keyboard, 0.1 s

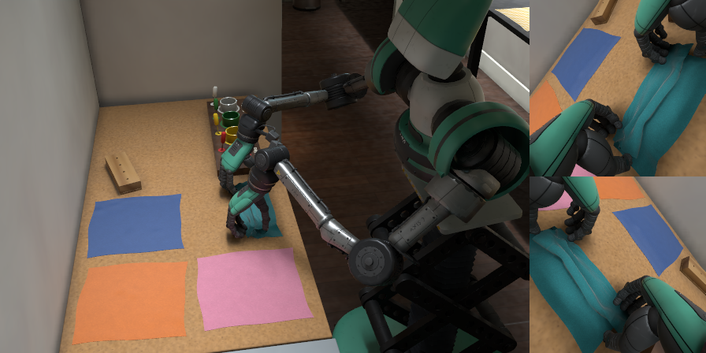R -68 940 1349, 23 97 13, -85 26 -46, 41, tips 15 19 124, 21 76 125, 4 75 125, -12 74 121, -27 77 109. L -40 940 1172, 26 97 -6, 94 -26 -20, 41, tips 15 -19 124, 21 -75 126, 4 -75 125, -13 -75 122, -28 -77 109. Base. Camera 1763, -1 56 83, 100 1 0

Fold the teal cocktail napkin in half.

R> r4 x22 thumb 0 2 0 index 0 -2 0 middle 0 -1 0 ring 0 -3 0 little 0 -3 0 L> r4 x22 thumb 0 -2 0 index 0 2 0 middle 0 2 0 ring 0 3 0 little 0 2 0
